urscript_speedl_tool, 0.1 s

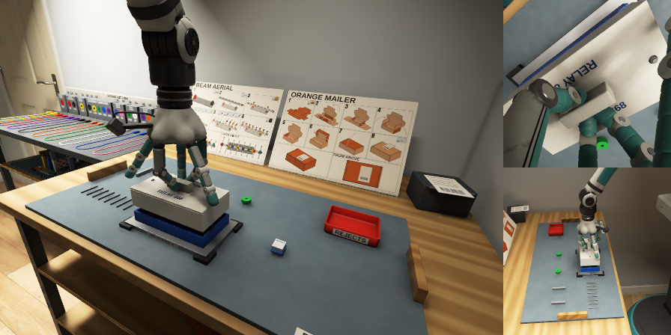R -131 221 440, 0 100 0, 44 0 90, 12, tips 0 -15 146, 102 -33 138, 7 12 146, -7 11 146, -102 -33 138. Base. Camera 338, 2 38 92, 100 -5 0

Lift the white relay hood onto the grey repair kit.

speedl(in_tool([-0.002, -0.001, -0.145, 0.00, 0.00, 0.00]), a=5)
rq_move(255)
set_thumb([0.000, 0.000, 0.000])
set_index([0.000, 0.000, 0.000])
set_middle([0.010, -0.001, 0.000])
set_ring([0.000, 0.000, 0.000])
set_little([0.010, 0.003, 0.008])
set_base([0.000, 0.000, 0.00])
